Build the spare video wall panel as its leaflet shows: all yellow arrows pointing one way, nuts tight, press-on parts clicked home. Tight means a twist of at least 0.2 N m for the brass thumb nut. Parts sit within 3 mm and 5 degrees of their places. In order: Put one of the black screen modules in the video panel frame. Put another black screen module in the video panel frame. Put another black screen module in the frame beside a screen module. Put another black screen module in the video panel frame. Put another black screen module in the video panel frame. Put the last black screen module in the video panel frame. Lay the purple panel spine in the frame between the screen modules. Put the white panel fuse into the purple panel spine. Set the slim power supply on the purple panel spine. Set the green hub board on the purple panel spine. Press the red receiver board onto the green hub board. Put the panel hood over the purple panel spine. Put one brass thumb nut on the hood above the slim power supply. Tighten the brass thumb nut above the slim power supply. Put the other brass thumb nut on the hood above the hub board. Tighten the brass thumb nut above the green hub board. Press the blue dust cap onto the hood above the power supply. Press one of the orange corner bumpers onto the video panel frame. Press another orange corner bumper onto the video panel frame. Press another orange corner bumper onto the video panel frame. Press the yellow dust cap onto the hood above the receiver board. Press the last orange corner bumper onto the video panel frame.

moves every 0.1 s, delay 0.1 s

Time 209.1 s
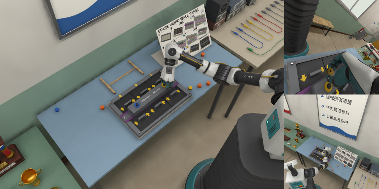C556 R530812474499600500489500401018t516529624i524563625m506561625r490543556l478542551e596771464

B519466578
B519467577
B518468576
B517469571
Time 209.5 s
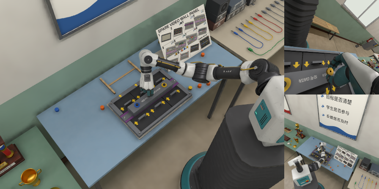C556 R500812459500600500512500401018t516529624i523563625m506561625r490543556l478542551e567771465

B516471567
B514474559
B511478550
B509482542
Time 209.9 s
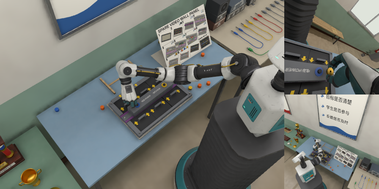C556 R479812442500600500531500405018t516529624i523563625m506561625r490543556l478542551e545771461

B507486531
B504491519
B502496509
hold
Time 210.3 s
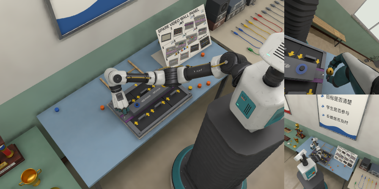C556 R471812433500600500539500408018t516529624i523563625m506561625r490543556l478542551e537771459

hold
hold
hold
R501504501
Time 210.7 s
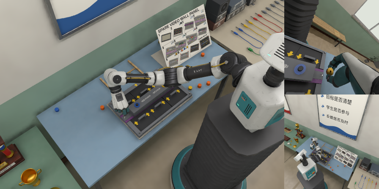C556 R471812433500600500539500408018t516529624i523563625m506561625r490543556l478542551e537771458

R503510502t500518494
R503516501
R502519500
R502517499
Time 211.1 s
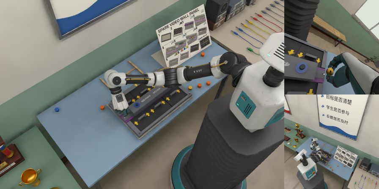C556 R471817434500600500539500408018t515529624i523563625m506561625r490543556l478542551e537772457

R502513500
R502506499
hold
hold
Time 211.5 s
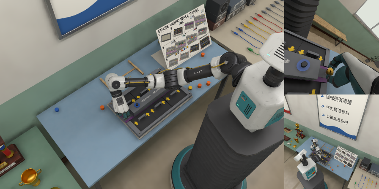C556 R471823434500600500539500408018t515529624i523563625m506561625r490543556l478542551e538773456

hold
R500503499
R499507499
R500506499
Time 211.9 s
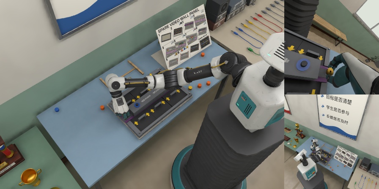C556 R471825434500600500539500408018t515529624i523563625m506561625r490543556l478542551e537773455

R500502499
R501501500
R502501500
R502502500
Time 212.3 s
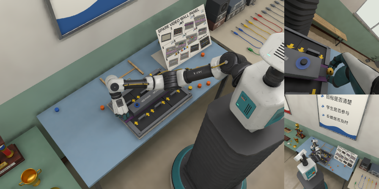C556 R471826434500600500539500408018t515529624i523563625m506561625r490543556l478542551e537772454

R502503500
hold
hold
R502499500
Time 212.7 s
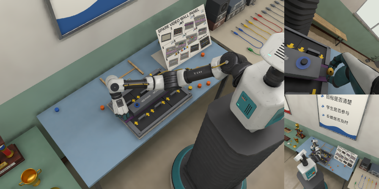C556 R471826434499600500539500408018t515529624i523562624m506561624r490543556l478542551e536772454

R502496500
R502494500
R502492499
R502493499
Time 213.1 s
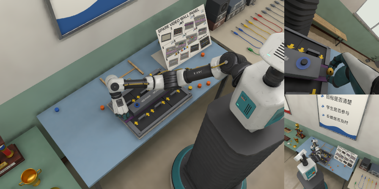C556 R471825434500600500539500408018t515529624i523562624m506561625r490543556l478542551e537773455

hold
R501498500500501500500
R501498500
hold
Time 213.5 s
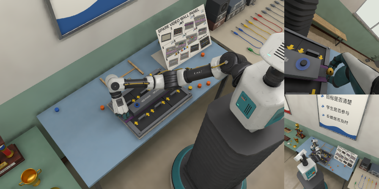C556 R471824434500600500538500408018t515529624i523562624m506561625r490543556l478542551e537772455

R502498499
R502499499
R502500499
R502500499
R501501499
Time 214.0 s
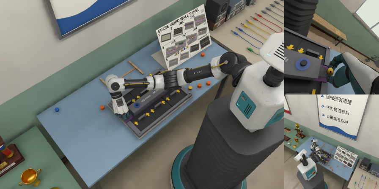C556 R471825433500600500538500408018t515529624i523562624m506561625r490543556l478542551e537773455

R501502500
R501502500
R502502500
hold
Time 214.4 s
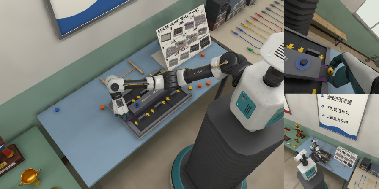C556 R471826433500600500538500408018t515529624i523562624m506561625r490543556l478542551e537773454

R502500500
hold
hold
R502500500
